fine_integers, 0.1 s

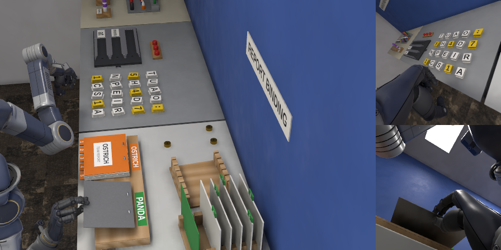R 317 17 932, 97 -7 22, -22 2 97, 0, tips 15 41 124, 24 54 125, 6 54 125, -10 43 56, -22 42 50. L 400 559 997, 0 -1 -100, -76 -65 0, 17, tips 17 -24 106, 17 -70 107, 6 -44 74, -10 -40 66, -22 -40 59. Base. Camera 104 -1282 2135, 32 75 -58, 92 -39 0
31706,1741,93213,10667,9969,12425,0,1525,4066,12404,2392,5386,12540,615,5391,12534,-1018,4264,5561,-2177,4159,5049,40012,55907,99704,28454,-13199,30,1717,1691,-2443,10620,1695,-6954,10745,627,-4366,7407,-1001,-4019,6577,-2173,-3957,5912,0,0,0

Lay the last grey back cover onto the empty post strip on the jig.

31720,1633,91791,10651,9994,12426,29,1623,5339,11905,2196,4691,12275,587,4808,12250,-1052,4210,5601,-2138,4157,5055,40015,55913,99700,28458,-13201,25,1722,1655,-2470,10622,1683,-6944,10747,629,-4355,7342,-1008,-4039,6540,-2151,-3959,5916,14,7,1
